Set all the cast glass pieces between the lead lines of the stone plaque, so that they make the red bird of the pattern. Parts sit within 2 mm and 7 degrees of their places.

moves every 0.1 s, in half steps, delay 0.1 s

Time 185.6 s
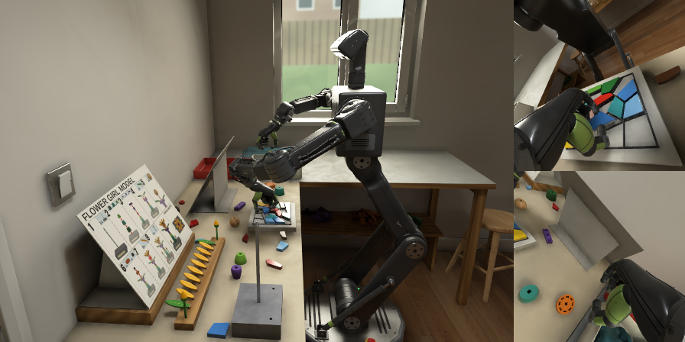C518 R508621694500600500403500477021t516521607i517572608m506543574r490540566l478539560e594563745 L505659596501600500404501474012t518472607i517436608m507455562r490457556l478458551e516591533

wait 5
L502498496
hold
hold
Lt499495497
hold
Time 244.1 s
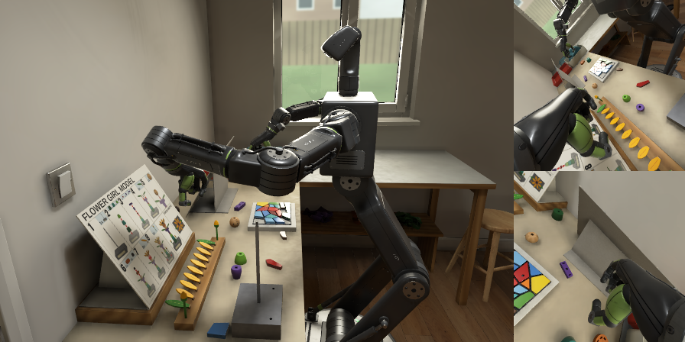C518 R498621649500600500401500489021t516521607i517572608m506543574r490540566l478539560e590563689 L455601482500600501461501408031t516485607i516421608m507457574r490459566l478461559e509565440

L527500403500480500500
L520498439
L507498479498496500500
L500498502
hold
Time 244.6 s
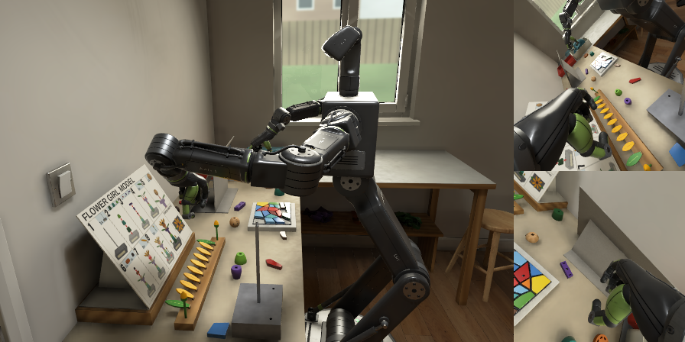C518 R498621649500600500401500489021t516521607i517572608m506543574r490540566l478539560e590564689 L459601466500600501471501404031t516485607i516421608m507457574r490459566l478461559e520562433

hold
hold
hold
L504498501
hold
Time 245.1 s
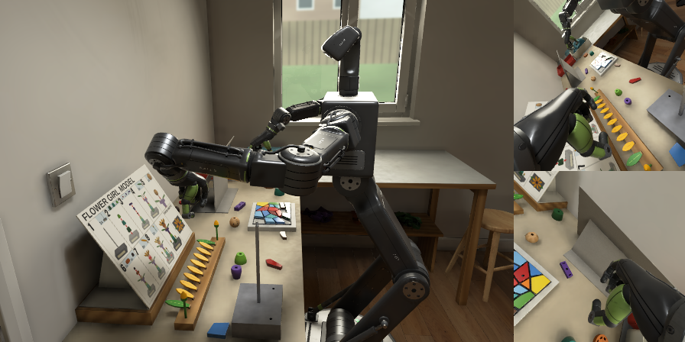C518 R498621649500600500401500489021t516521607i517572608m506543574r490540566l478539560e590563689 L459601466500600501471501404031t516485607i516421608m507457574r490459566l478461559e520562433

hold
hold
L518504455500492500500
L536512410500482500500
L548524391500478500500
L550536394500480500500
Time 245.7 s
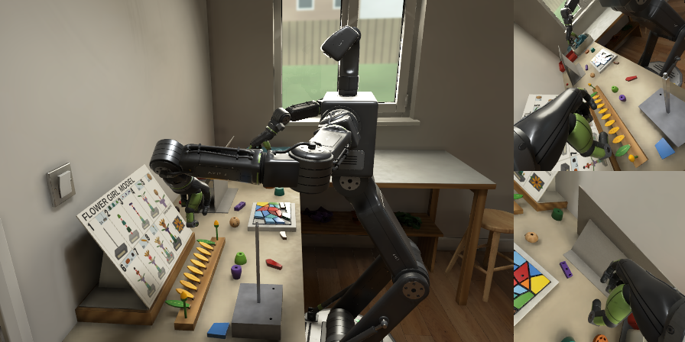C518 R498621649500600500401500489021t516521607i517572608m506543574r490540566l478539560e590563689 L463603454500600501479501402031t516485607i516421608m507457574r490459566l478461559e526561430

L542546411500484500500
L535552433500486500500
L523554461500490500500
L511552480
L505552493
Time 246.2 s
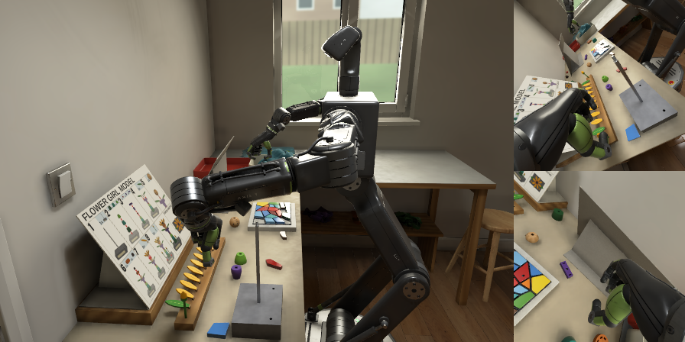C518 R498621649500600500401500489021t516521607i517572608m506543574r490540566l478539560e590564689 L472617436500600502492502400031t516485607i516421608m507457574r490459566l478461559e537556426

L502552500498500500500
L502552502
L502552502
L502552502
L500552502
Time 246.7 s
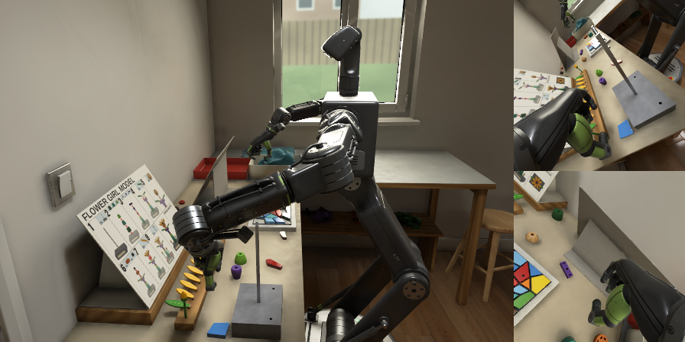C518 R498621649500600500401500489021t516521607i517572608m506543574r490540566l478539560e590564689 L472631436500600501492501400031t516485607i516421608m507457574r490459566l478461559e534559427

L502552500
L502552502
L502550500
L502552502
L502552502
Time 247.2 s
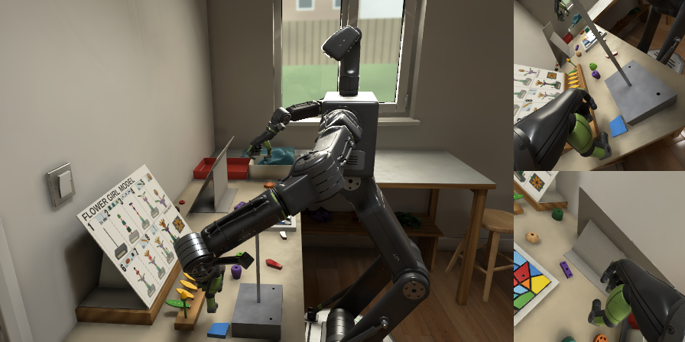C518 R498621649500600500401500489021t516521607i517572608m506543574r490540566l478539560e590564689 L472646435500600501493501400031t516485607i516421608m507457574r490459566l478461559e530565429

L502552500e475524511
L500548500
L500542502
L504532501
L502518500
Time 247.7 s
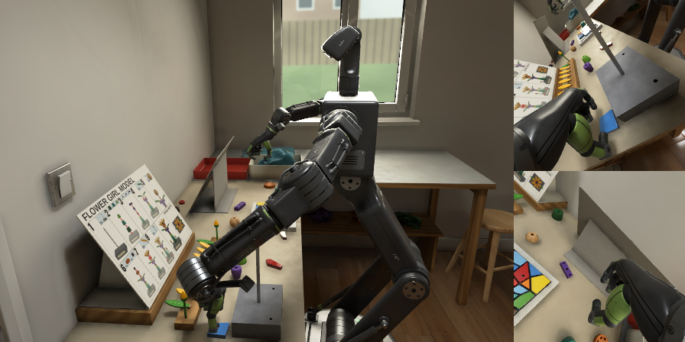C518 R498621649500600500401500489021t516521607i517572608m506543574r490540566l478539560e590563689 L472660436500600502493502400031t516485607i516421608m507457574r490459566l478461559e525571432

hold
L502500502
hold
L502498500
hold
hold
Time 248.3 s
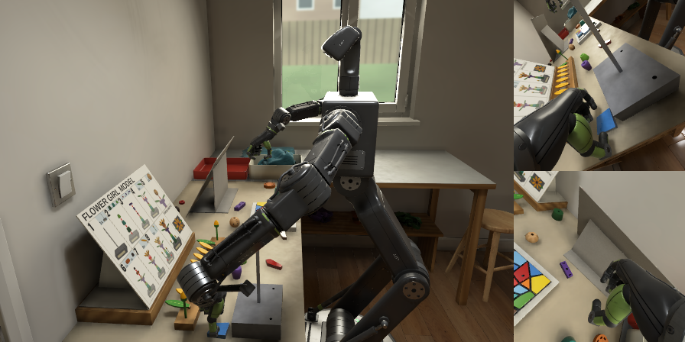C518 R498621649500600500401500489021t516521607i517572608m506543574r490540566l478539560e590563689 L472661436500600502493502400031t516485607i516421608m507457574r490459566l478461559e524573433

hold
L501506504
L501514504
L503522504500498498500
L502524502
L502522502
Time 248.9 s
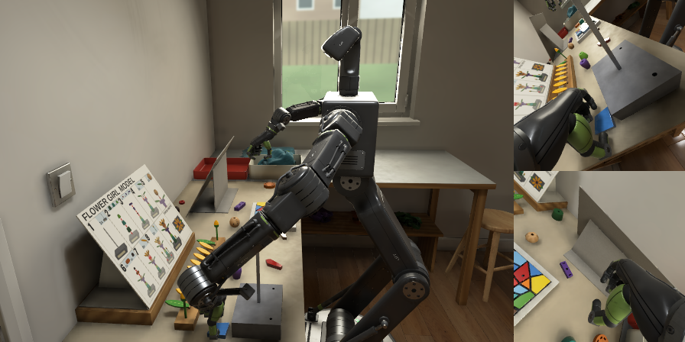C518 R498621649500600500401500489021t516521607i517572608m506543574r490540566l478539560e590563689 L472665436501600501493502400031t516485607i516421608m507457574r490459566l478461559e523575434

L500516502
L502508502
hold
hold
Lt500496499i501505499
